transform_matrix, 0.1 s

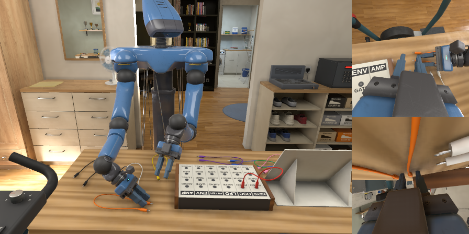R 738 -33 818, 17 75 -64, -98 22 0, 28. L 733 39 943, 62 -28 -74, -36 -93 5, 28. Base. Camera 1498 93 1469, -94 0 -35, 0 100 1
right matrix: -0.138 -0.976 0.166 0.738 -0.625 0.216 0.750 -0.033 -0.768 -0.001 -0.640 0.818; gripper: 0.028
left matrix: 0.698 -0.363 0.617 0.733 -0.238 -0.931 -0.278 0.039 0.676 0.047 -0.736 0.943; gripper: 0.028
base: 0.000 0.000 0.000

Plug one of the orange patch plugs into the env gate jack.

right matrix: -0.139 -0.976 0.166 0.738 -0.626 0.216 0.749 -0.033 -0.768 0.000 -0.641 0.816; gripper: 0.000
left matrix: 0.698 -0.363 0.617 0.733 -0.238 -0.931 -0.279 0.039 0.675 0.048 -0.736 0.943
